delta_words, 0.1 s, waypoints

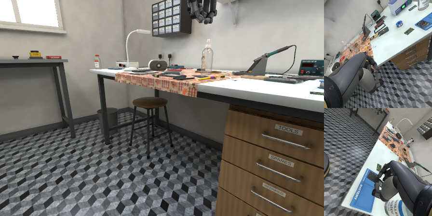R 519 -30 290, -3 100 4, -63 -5 78, 9, tips 17 28 107, 18 61 109, 6 44 68, -10 41 60, -21 40 55. L 104 -82 467, 0 100 0, -71 0 -70, 3, tips 18 -34 107, 18 -60 108, 7 -44 74, -10 -40 66, -21 -39 60. Base. Camera 856, 0 29 96, 100 0 0

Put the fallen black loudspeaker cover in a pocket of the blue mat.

R right 1 down 57 away 39 close 2t500501499i501496498m500500500r500500500l500500500 L right 0t500500500m500500500l500500500 B500500499
